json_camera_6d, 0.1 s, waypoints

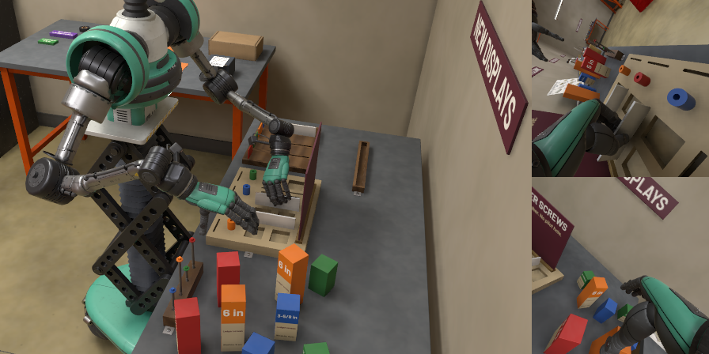R -84 111 1173, 19 82 54, 98 -15 -12, 96, tips 15 -12 123, 21 106 124, 4 106 125, -13 107 122, -28 104 102. L 37 72 1622, 24 89 40, 42 -46 78, 0, tips 17 -40 124, 22 -55 127, 4 -52 124, -12 -48 121, -28 -49 110. Base. Camera 1804, 5 -83 -56
{"right": {"position": [-0.084, 0.111, 1.173], "rotation": [0.020, -0.558, 0.830, 0.981, -0.151, -0.125], "gripper": 0.096, "thumb": [0.015, -0.012, 0.123], "index": [0.021, 0.106, 0.124], "middle": [0.004, 0.106, 0.125], "ring": [-0.013, 0.107, 0.122], "little": [-0.028, 0.104, 0.102]}, "left": {"position": [0.037, 0.072, 1.622], "rotation": [-0.874, 0.017, 0.486, 0.425, -0.462, 0.779], "gripper": 0.000, "thumb": [0.017, -0.040, 0.124], "index": [0.022, -0.055, 0.127], "middle": [0.004, -0.052, 0.124], "ring": [-0.012, -0.048, 0.121], "little": [-0.028, -0.049, 0.110]}, "base": [0.000, 0.000, 0.000]}

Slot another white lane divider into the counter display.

{"right": {"position": [-0.083, 0.111, 1.173], "rotation": [0.020, -0.558, 0.830, 0.981, -0.151, -0.125], "gripper": 0.096, "thumb": [0.015, -0.012, 0.123], "index": [0.021, 0.106, 0.124], "middle": [0.004, 0.106, 0.125], "ring": [-0.013, 0.107, 0.122], "little": [-0.028, 0.104, 0.102]}, "left": {"position": [0.038, 0.074, 1.623], "rotation": [-0.877, 0.011, 0.481, 0.423, -0.459, 0.781], "gripper": 0.000, "thumb": [0.015, -0.074, 0.106], "index": [0.018, -0.030, 0.115], "middle": [0.005, -0.046, 0.121], "ring": [-0.011, -0.042, 0.118], "little": [-0.028, -0.050, 0.110]}, "base": [0.000, 0.001, 0.000]}
